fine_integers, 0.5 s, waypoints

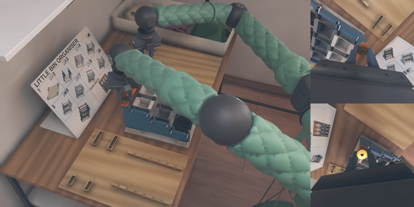R 701 -515 198, 0 0 -100, -93 -37 0, 27. L 785 -279 199, 0 0 -100, 100 2 0, 27. Camera 679 604 1105, -1 -69 -73, -100 2 0
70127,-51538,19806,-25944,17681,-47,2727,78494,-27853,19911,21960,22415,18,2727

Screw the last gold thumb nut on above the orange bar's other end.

70127,-51444,19518,-25947,17680,-58,2230,78489,-27857,19931,21963,22419,17,2167
